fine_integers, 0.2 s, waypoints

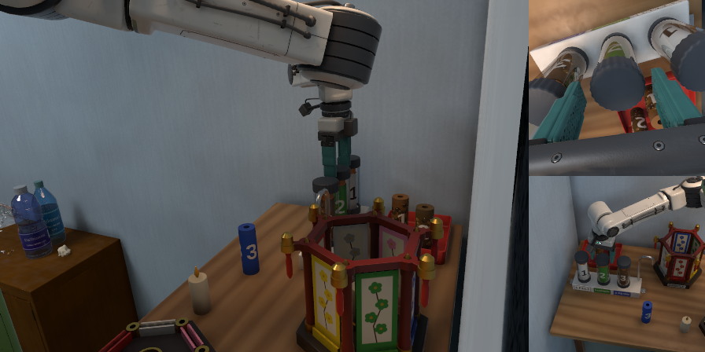R 592 509 195, 0 0 -100, 30 95 0, 72. Base. Camera 701 -395 490, -29 90 -32, 96 28 -9
59216,50852,19464,4754,31028,59,7164,0,0,0

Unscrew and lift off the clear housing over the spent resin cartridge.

59104,49972,22624,3804,31162,57,7164,3,6,-1
